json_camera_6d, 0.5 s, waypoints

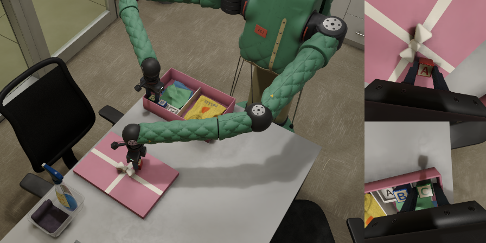R -144 -116 1984, -1 61 79, -83 -45 34, 40. L -199 179 1768, -1 61 79, 19 -78 60, 35. Base. Camera 2324, 1 -61 -79
{"right": {"position": [-0.144, -0.116, 1.984], "rotation": [-0.559, 0.652, -0.513, -0.829, -0.447, 0.336], "gripper": 0.040}, "left": {"position": [-0.199, 0.179, 1.768], "rotation": [-0.981, -0.159, 0.109, 0.192, -0.776, 0.600], "gripper": 0.035}, "base": [0.000, 0.000, 0.000]}

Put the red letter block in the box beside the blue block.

{"right": {"position": [-0.144, -0.126, 1.971], "rotation": [-0.559, 0.652, -0.512, -0.829, -0.447, 0.336], "gripper": 0.040}, "left": {"position": [-0.198, 0.169, 1.756], "rotation": [-0.981, -0.158, 0.109, 0.192, -0.776, 0.600], "gripper": 0.000}, "base": [0.000, 0.000, 0.000]}
